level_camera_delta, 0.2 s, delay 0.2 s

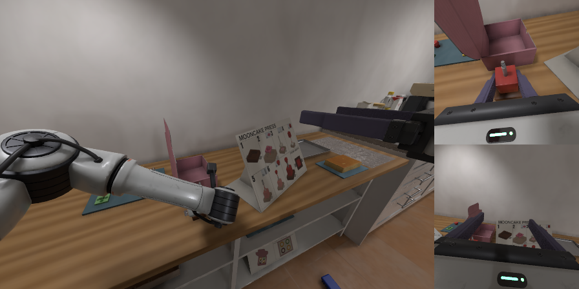R 233 71 305, -48 7 87, 88 4 48, 128. L -64 404 409, -30 63 72, 92 0 38, 52. Base. Camera 457, 0 42 91, 100 0 0

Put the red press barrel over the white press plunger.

L500505500500500500518
